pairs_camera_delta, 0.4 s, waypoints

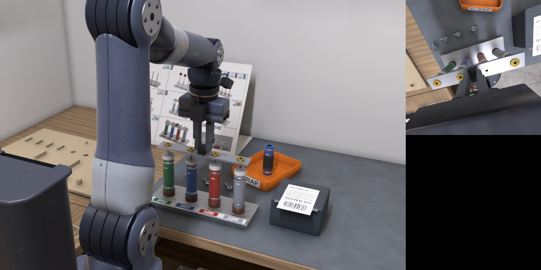R 1 24 1117, -1 91 41, 92 17 -36, 17. Camera 652, 1 -91 -41

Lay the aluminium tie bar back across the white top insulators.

position x=+0 y=+6 z=+3 rotation rx=+0.0 ry=+0.0 rz=+0.1 grip=-17
